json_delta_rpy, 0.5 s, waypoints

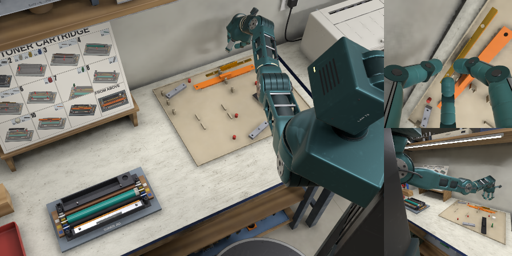R 537 -557 127, 30 -17 -94, -81 47 -34, 18, tips 0 -17 153, 15 9 153, -15 9 152. Base. Camera 36 581 1252, 30 -51 -80, -85 -53 3

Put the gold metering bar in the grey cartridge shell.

{"arm": {"position": {"x": 1.3, "y": 2.8, "z": -82.9}, "rotation": {"roll": -0.4, "pitch": 0.2, "yaw": 0.0}, "thumb": {"thumb_x": 0.0, "thumb_y": -0.1, "thumb_z": 0.0}, "index": {"index_x": -0.3, "index_y": 0.3, "index_z": 0.0}, "middle": {"middle_x": 0.2, "middle_y": 0.4, "middle_z": 0.0}}, "base": {"forward": 0.1, "left": 0.0, "turn_left": 0.0}}
